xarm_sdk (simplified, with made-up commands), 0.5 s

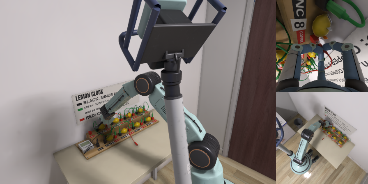R 664 70 102, 68 -31 -66, 64 -18 75, 4, tips 0 -6 127, 11 4 134, -11 3 134. Base. Camera -300 563 697, 72 -60 -34, -65 -76 -4
arm.set_servo_cartesian([663.9, 69.6, 102.4, 131.5, 4.1, 69.5])
arm.set_gripper_position(21)
arm.move_thumb(0.0, -6.2, 126.9)
arm.move_index(11.5, 3.7, 133.6)
arm.move_middle(-10.7, 3.0, 133.8)
base.move(0.0, 0.0, 0.0)

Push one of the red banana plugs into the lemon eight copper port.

arm.set_servo_cartesian([660.6, 72.5, 85.7, 128.1, 5.2, 69.2])
arm.set_gripper_position(11)
arm.move_thumb(0.0, 0.8, 123.9)
arm.move_index(-10.6, -6.0, 114.7)
arm.move_middle(12.1, -7.0, 114.1)
